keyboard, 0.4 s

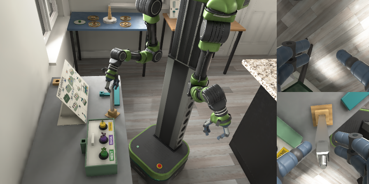R -117 893 1090, 0 100 1, 53 -1 85, 32, tips 0 -25 145, 12 25 146, -12 24 147. L 423 814 677, 0 100 1, 81 0 -58, 38, tips 0 29 145, 12 -27 146, -12 -27 146. Base. Camera 1916, 4 64 77, 100 -6 0

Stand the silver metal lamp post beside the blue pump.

R> f5 x12 thumb 0 5 0 index 0 -3 0 middle 0 -6 0 L> x1
